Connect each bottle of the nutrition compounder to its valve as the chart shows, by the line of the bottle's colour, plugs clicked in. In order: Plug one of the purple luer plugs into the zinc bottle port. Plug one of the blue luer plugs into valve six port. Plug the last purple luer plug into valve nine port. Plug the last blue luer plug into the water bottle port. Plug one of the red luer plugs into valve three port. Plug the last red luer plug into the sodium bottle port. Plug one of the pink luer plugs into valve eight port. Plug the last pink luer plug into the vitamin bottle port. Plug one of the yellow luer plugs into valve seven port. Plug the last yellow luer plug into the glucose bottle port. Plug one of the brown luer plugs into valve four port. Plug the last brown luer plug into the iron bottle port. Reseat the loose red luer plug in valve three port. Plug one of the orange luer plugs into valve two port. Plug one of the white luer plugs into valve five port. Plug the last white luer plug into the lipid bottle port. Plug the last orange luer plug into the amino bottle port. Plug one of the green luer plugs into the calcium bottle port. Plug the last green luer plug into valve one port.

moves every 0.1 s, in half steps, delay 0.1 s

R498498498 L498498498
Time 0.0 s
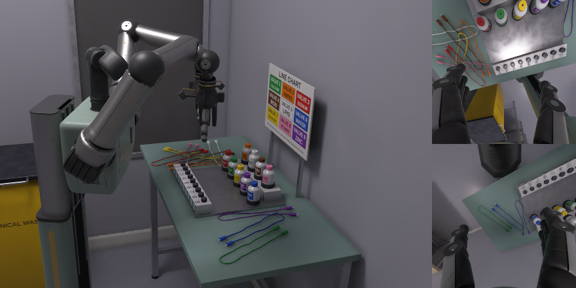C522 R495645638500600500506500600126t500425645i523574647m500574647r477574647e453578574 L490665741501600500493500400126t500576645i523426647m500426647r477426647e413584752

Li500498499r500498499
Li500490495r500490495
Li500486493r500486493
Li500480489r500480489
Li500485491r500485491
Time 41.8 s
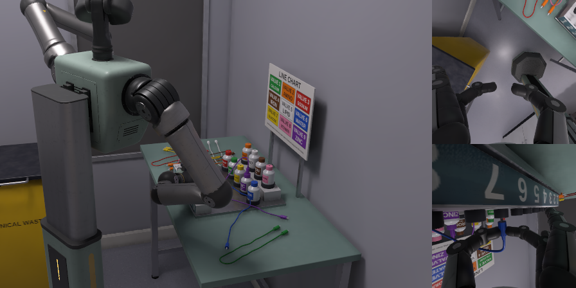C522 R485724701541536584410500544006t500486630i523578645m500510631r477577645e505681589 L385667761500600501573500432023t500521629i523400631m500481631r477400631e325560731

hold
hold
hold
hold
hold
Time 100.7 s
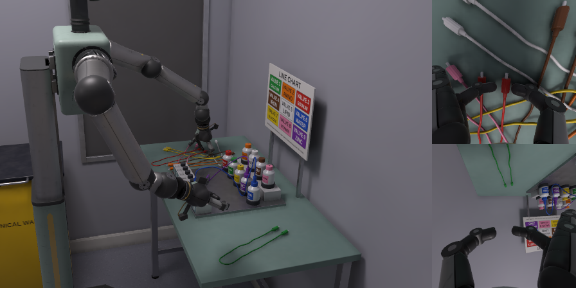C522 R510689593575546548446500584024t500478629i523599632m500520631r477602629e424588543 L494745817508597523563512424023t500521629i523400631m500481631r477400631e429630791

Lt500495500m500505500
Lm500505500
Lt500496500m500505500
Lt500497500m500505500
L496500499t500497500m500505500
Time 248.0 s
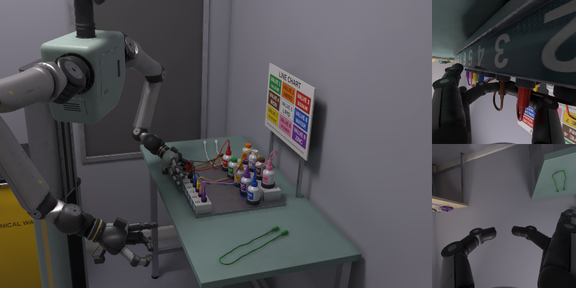C522 R463689520588546506493500600024t500478629i523599632m500520631r477602629e363589517 L480728720578537450555499584006t500510629i523422646m500486632r477422645e435636788

Lt500482487m500528479
Lt500485489i500497498m500524482r500497499
Lt500496495i500487493m500513491r500488494
Lt500507499i500482489m500499498r500482490
Lt500511501i500485491m500494499r500482488
Lt500512501i500487491m500492499r500485489
Lt500510500i500490492m500493500
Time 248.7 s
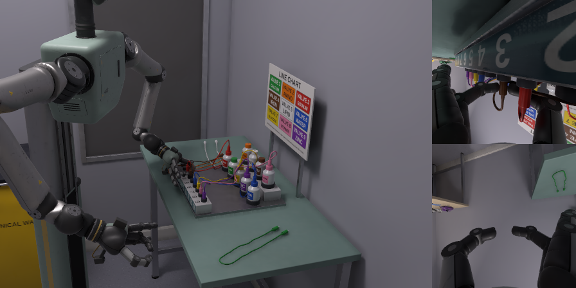C522 R463689520588546506493500600024t500478629i523599632m500520631r477602629e363589517 L480728719578538450555499584018t500519629i523404635m500483630r477403634e435637788

L498498502t500507499m500497500r500493494
Lr500496496
Li500496497m500501501r500498498
Lt500500501i500497498
Lt500497501i500497497
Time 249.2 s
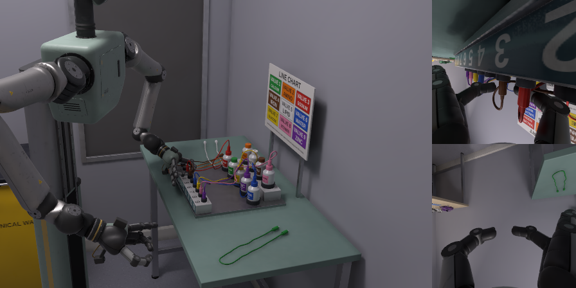C522 R463689520588546506493500600024t500478629i523599632m500520631r477602629e363589517 L480728719578538450555499584027t500525628i523398630m500480631r477397629e435636788

hold
L486478511500502502500t500497500
L466446524501502504500i500497497
L453420535503504506500
L449404535505508507500
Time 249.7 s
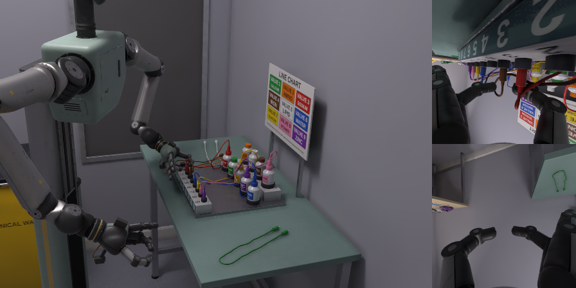C522 R463689520588546506493500600024t500478629i523599632m500520631r477602629e363589517 L476720723576540449555500583024t500522629i523400631m500480631r477397629e433631792

L463422535511522514500
L488450537516536520500t500497498
L504482544521544525500t500498499
Re502500500 L520500555525550528500e465410506
L530510570529552527500e486442500
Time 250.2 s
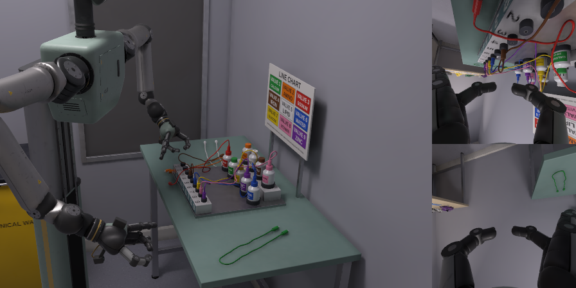C522 R463689520588546506493500600024t500478629i523599632m500520631r477602629e363589517 L471707733552559438576500565023t500521629i523399631m500480631r477397629e419596803

L541516586535554526500
L551518593539554524500
L556520598540552519500
L560524601541552515500
L565526602543552513500
